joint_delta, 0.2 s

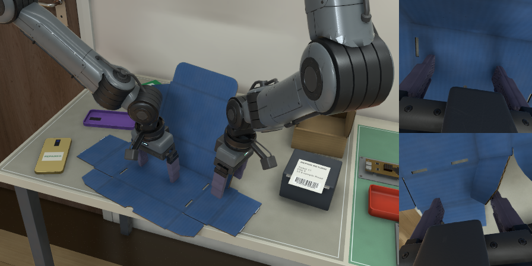R joints -29 25 -32 93 -13 -49 -28, 130 -161 849, 3 15 -99, 98 -20 0, 76. L joints 0 18 -84 76 13 -54 61, 140 29 817, 18 -4 -98, -21 -98 0, 94. Torso joints 728. Base. Camera -644 -406 1540, 76 32 -57, 40 -91 3

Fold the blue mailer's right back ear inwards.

R482494486531527483488499 L498496511480486515507501 T499 B500500500
